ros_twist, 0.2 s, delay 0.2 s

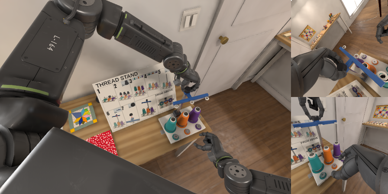R 365 -120 158, 18 63 -76, 96 -27 0, 24, tips 12 13 104, 12 64 105, 5 36 63, -8 34 55, -18 33 50. L 524 -6 267, 0 2 -100, -48 88 2, 23, tips 13 -22 104, 20 -57 105, 5 -58 105, -8 -34 50, -17 -33 45. Base. Head 23 56. Camera 119 25 740, 51 22 -83, 39 -92 0

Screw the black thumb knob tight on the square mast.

right_twist: {linear: {x: 0.000, y: 0.002, z: 0.000}, angular: {x: 0.00, y: 0.00, z: 0.00}}
right_gripper: {position: 0.025}
right_thumb: {thumb_x: 0.000, thumb_y: 0.000, thumb_z: 0.000}
right_index: {index_x: 0.000, index_y: 0.000, index_z: 0.000}
right_middle: {middle_x: 0.000, middle_y: 0.000, middle_z: 0.000}
right_ring: {ring_x: 0.000, ring_y: 0.000, ring_z: 0.000}
right_little: {little_x: 0.000, little_y: 0.000, little_z: 0.000}
left_twist: {linear: {x: -0.001, y: 0.004, z: 0.000}, angular: {x: -0.03, y: 0.00, z: -1.92}}
left_gripper: {position: 0.008}
left_thumb: {thumb_x: 0.000, thumb_y: 0.000, thumb_z: 0.000}
left_index: {index_x: 0.000, index_y: 0.000, index_z: 0.000}
left_middle: {middle_x: 0.000, middle_y: 0.000, middle_z: 0.000}
left_ring: {ring_x: 0.000, ring_y: 0.000, ring_z: 0.000}
left_little: {little_x: 0.000, little_y: 0.000, little_z: 0.000}
cmd_vel: {linear: {x: 0.000, y: 0.000}, angular: {z: 0.00}}
head: {pan: 0.00, tilt: 0.00}
